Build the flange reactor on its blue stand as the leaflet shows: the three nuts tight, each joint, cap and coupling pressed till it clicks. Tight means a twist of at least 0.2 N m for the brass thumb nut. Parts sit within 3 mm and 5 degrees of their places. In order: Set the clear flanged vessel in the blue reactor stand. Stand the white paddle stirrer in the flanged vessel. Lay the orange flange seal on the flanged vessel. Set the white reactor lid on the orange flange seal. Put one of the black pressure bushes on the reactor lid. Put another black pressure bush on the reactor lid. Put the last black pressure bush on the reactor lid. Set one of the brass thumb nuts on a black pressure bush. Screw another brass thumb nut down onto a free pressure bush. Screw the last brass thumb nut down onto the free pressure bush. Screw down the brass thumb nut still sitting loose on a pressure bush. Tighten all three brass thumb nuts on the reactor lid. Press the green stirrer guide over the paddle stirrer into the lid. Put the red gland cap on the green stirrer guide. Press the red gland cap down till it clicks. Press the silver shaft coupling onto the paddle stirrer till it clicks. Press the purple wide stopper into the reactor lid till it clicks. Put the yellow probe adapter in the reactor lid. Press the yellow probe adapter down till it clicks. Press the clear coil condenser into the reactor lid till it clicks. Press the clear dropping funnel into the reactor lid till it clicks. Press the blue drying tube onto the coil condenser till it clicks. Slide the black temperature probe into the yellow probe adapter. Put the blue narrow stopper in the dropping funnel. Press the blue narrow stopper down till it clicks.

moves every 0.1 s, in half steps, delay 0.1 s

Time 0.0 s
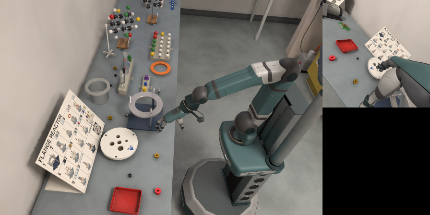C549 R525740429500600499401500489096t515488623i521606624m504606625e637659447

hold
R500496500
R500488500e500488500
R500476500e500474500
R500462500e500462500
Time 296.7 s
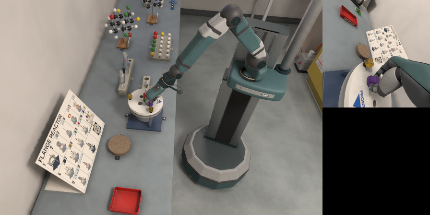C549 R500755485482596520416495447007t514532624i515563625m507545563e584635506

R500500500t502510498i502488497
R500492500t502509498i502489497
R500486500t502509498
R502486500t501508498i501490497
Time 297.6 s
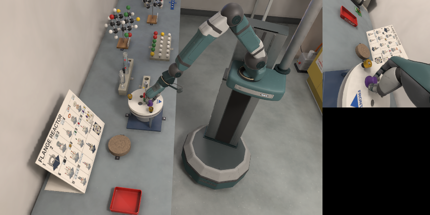C549 R500753485483596520416496447008t515532624i515563626m507545563e585634507

R502490500t500499500i500501500
R502472500t500497500i500503500
R500450500t500495500i500505500
R497426504498504500500t500492500i500507500m500499505
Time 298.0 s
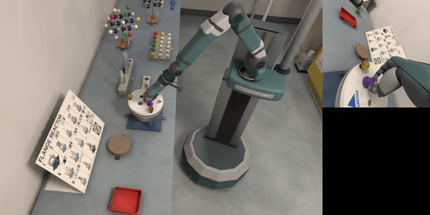C549 R500747485483596520416496446012t515529624i515566626m507545563e589631507

R495406509494508499500m500499506
R492394515492512497500i500503500m500500506
R489392519492514497500m500500506
R484398526488520498500m500499505
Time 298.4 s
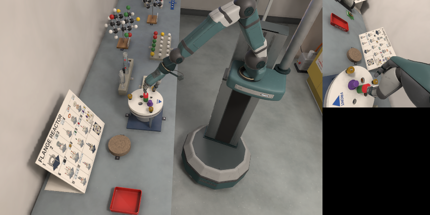C549 R498727487485597517412495453021t515523624i515572626m507544570e600624511

R479414533486524498500m500500502
R476444541482530497500m500500502
R475478545482532497500
R475508547480532497500
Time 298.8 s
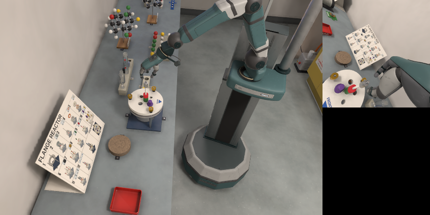C549 R494714494489599507404492473021t515522624i515572626m507544573e603622514

R475528547480532497500
R475554547482532499500m499500501
R477578545482530499500
R482596542484528500500m500500501
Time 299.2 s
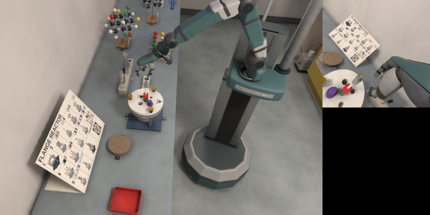C549 R489724503491600496400491496021t515522624i515572626m506544574e595626516

R484598538486524500500
R490580529490518501500
R493558521494512501500
R496530512
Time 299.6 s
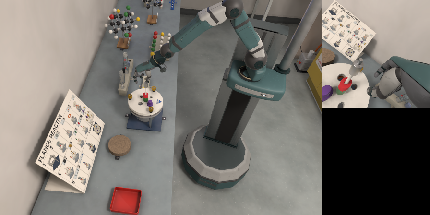C549 R486741509491599489401492511021t515522624i515572626m507544574e586633518

hold
R500500502500500500500
hold
B499500500
B490500500
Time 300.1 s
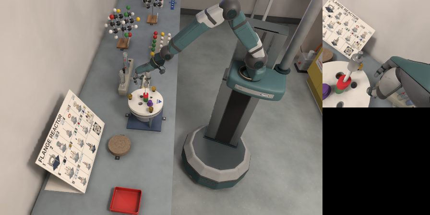C549 R486742509491599488401492511021t515522624i515572626m507544574e585633518

B475500500
B460500500
B452500500
R502498500 B452500500
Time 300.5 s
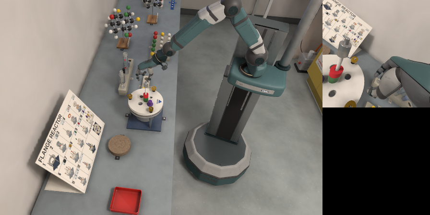C549 R491742523491599488401492511021t515522624i515572626m507544574e590633531

B461500500
B477500500
hold
hold
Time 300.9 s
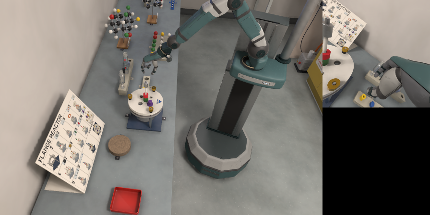C549 R496742533490599488401492511021t515522624i515572626m507544574e594633541

hold
hold
hold
hold
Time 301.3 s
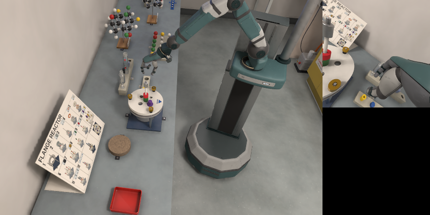C549 R495742533491599488401492511021t515522624i515572626m507544574e594633541

hold
hold
R497520510496506499500
R493546517492512501500
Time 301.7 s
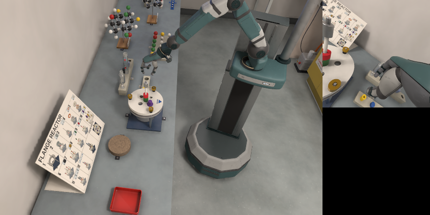C549 R495743533490599488401492513021t515522624i515572626m507544574e593634541

R488574528490518500500
R484590536486522500500
R486600540484526502500
R486596540486524502500
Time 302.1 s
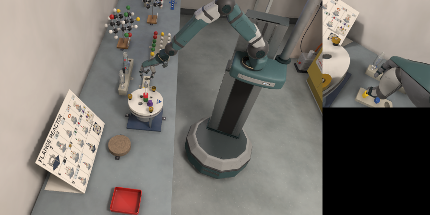C549 R492761539488597480404494528021t515522624i515572626m507544574e583644544

R489578533488520502500
R492554523492514501500
R498528514
hold
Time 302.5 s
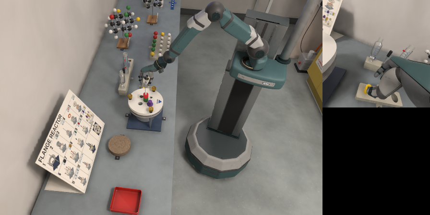C549 R490773543485596475408496538021t515522624i515572626m507544574e577652546

hold
hold
R498510498502496498500
R499524496506492499500
R499538496506492499500
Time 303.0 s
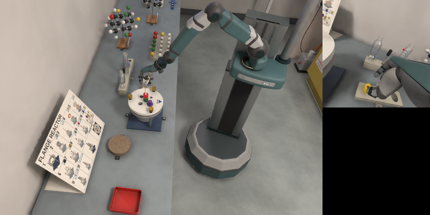C549 R490775544486596476407496537021t515522624i515572626m507544574e575654546

R499544496504494499500
R498540498
R500532500
R500516500
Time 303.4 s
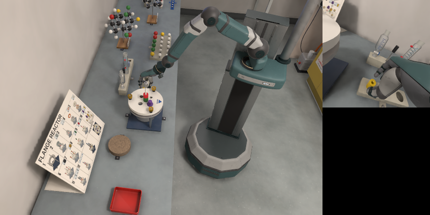C549 R490783543488597478406496533021t515522624i515572626m507544574e571660546

R500506500
hold
hold
Rt500505500i500494500
hold
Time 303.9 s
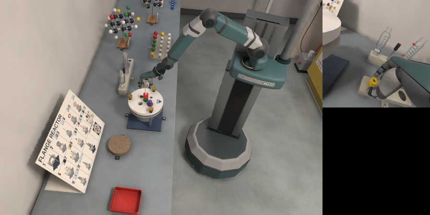C549 R490784543488597478406496533020t515522624i515572626m507544574e571661546

Ri500494500
Rt500504500i500494500
Rt500504500i500494500
Ri500494500
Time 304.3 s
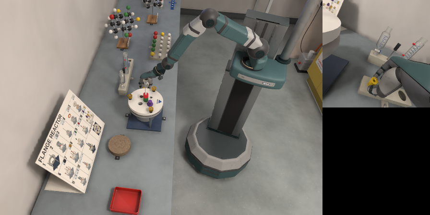C549 R490784543488597478406496533011t515528624i515564626m507544574e571661546

Rt500504500i501493500
Rt501502499i501496498m500500499
Rt501507498i501493497m500500498
Rt501511497i501490496m500500497
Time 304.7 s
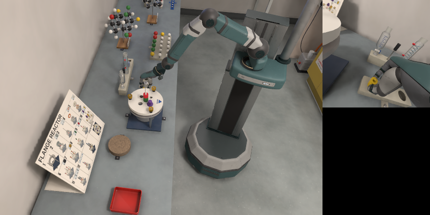C549 R490784543488597478406496533009t515528624i516560626m507544574e571661546

R500496500m500500497
R500476500m500500497
R500454500m500500497
R500430500m500500497
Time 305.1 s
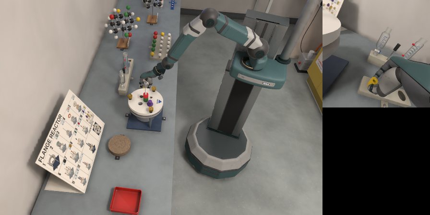C549 R490781543488597478406495533008t515530624i516560625m507544570e573657546

R502416500
R500402500m500500497
R500394498
R500390498
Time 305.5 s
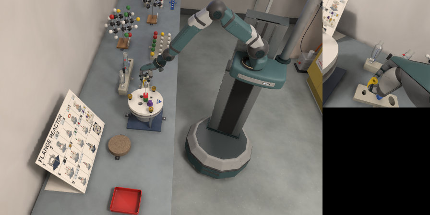C549 R490763543487597478406495534008t515530624i516560625m507544567e582645546

R500390498m500500497
R500390498
R500396498
R500416498m500501498
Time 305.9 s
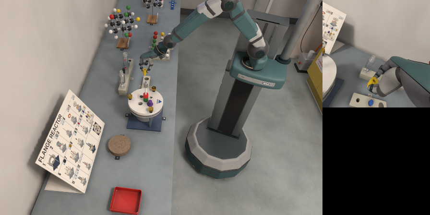C549 R490741543487597478406495533008t515530624i516560625m507544564e593634545

R498440500
R498468500
hold
hold
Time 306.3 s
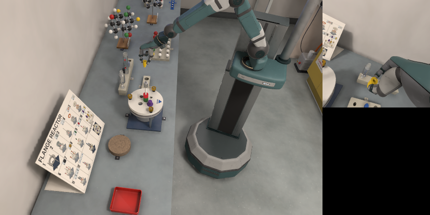C549 R490730543488597478406496533008t515530624i516560625m507545563e597631545

hold
hold
hold
R500500498
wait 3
B504500500
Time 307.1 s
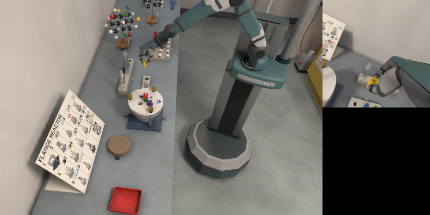C549 R490730543488597478406496533008t515530624i516560625m507545563e597631545

B514500500
B529500500
B543500500
B554500500
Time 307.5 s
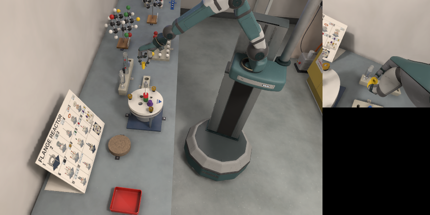C549 R486730533488597478406496533008t515530624i516560625m507545563e593631535

B560500499
B562500499
B558500500
B551500500
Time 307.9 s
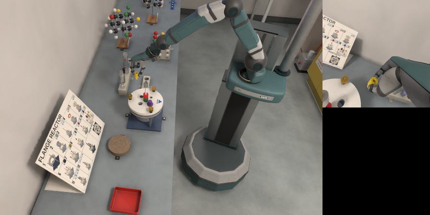C549 R477730510488597478406496533008t515530624i516560625m507545563e584631512

B539500500
B524500500
hold
R501498504
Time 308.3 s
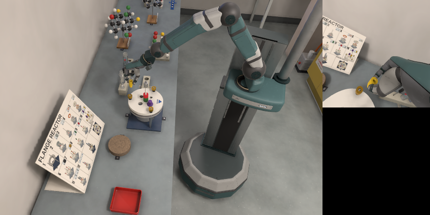C549 R473730499488597478406496533008t515530624i516560625m507545563e580631501

hold
hold
hold
hold
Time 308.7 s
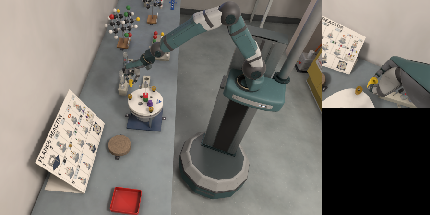C549 R473730499488597478406496533008t515530624i516560625m507545563e580631502

hold
hold
R517508511500502500500
R535518523500504500500
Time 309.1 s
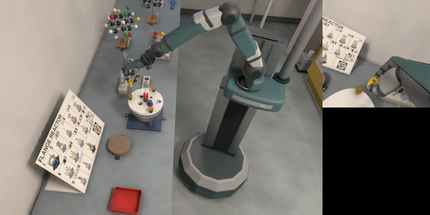C549 R474731500488597478406496534008t515530624i516560625m507545563e581631502

R556528535500506500500
R566534534500508500500
R564534520
R556530502
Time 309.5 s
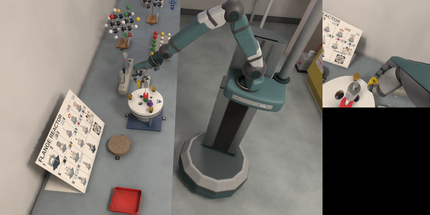C549 R486737506486597479408495538008t515530624i516560625m507545563e585628504

R558532478500496500500
R560534462500492498500
R552530461500492498500
R537522469500494498500
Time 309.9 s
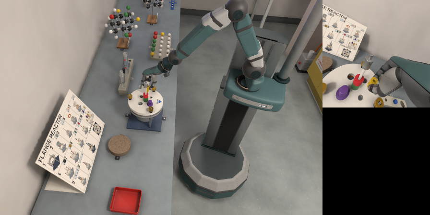C549 R498744501488597479406496535008t515530624i516560625m507545563e588626502

R519512481
Rt501511497
R500500498500500500500
hold
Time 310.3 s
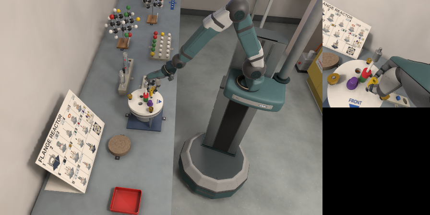C549 R500745498488597478406496533008t515530624i516560625m507545563e588626501

R500502500
R500510500
R502520502
R500522502
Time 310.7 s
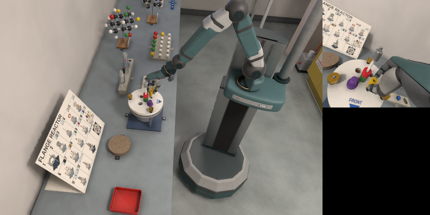C549 R501747498488597478406496533008t515530624i516560625m507545563e587627501

R500520502
R500518500
R502518500
R500512500
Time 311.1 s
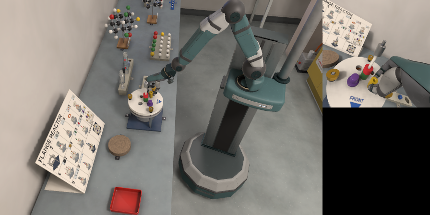C549 R501751498488597478406496533008t515530624i516560625m507545563e584628502

hold
hold
hold
Rt501508498i501493498
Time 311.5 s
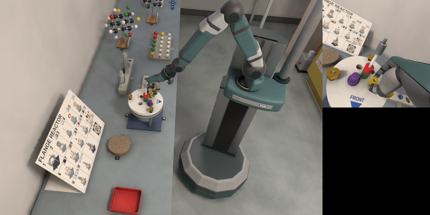C549 R500751499488597478406496533008t515530624i516560625m507545563e583629502

Rt500503499i500498499
R500502500t500499500i500501500
Rt500497500i500503500
Rt500495500i500505500
hold
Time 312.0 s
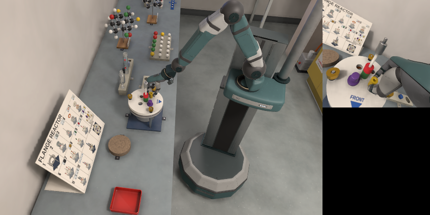C549 R500752499488597478406496533011t515528624i515563625m507545563e583629502

Rt500498500i500504500m500500502
Ri500503500m500499506
R500498500
R500490500m499500506
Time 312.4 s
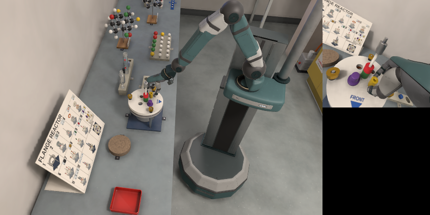C549 R500752499488597478406496533016t515525624i515568625m507544566e583629502

R500480500m499500503
R500474500
R502476500m500500502
R509482497m500500502
